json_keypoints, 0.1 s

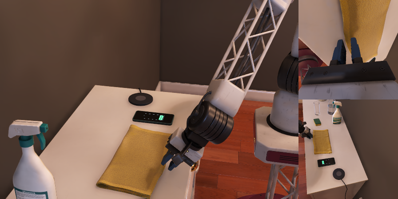R 462 624 38, 59 -3 -81, 81 -3 59, 16. Camera 327 1527 729, 19 -86 -47, -98 -21 0
{"arm": {"points": [391.5, 627.2, 135.2, 447.8, 624.6, 27.8, 476.5, 623.5, 48.7]}}

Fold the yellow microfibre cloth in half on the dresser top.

{"arm": {"points": [380.5, 639.0, 166.1, 436.8, 636.5, 58.7, 465.5, 635.4, 79.7]}}
